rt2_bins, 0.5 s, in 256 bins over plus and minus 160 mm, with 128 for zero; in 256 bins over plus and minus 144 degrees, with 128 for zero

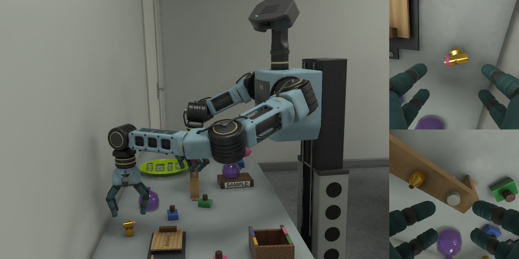R 379 -17 97, 15 9 -98, -53 85 0, 36, tips 19 -26 111, 19 26 111, -19 26 111, -19 -26 111. L 583 230 76, 0 0 -100, 100 3 0, 65, tips 19 41 131, 19 -41 131, -19 -41 131, -19 41 131. Base. Camera 466 1293 531, -8 -98 -21, -100 9 -4

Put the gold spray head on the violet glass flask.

0 131 130 119 128 128 128 201 128 134 126 128 123 127 128 123 127 128 133 127 129 128 110 128 128 128 143 128 121 128 128 135 128 128 135 128 128 121 128 128 128 128
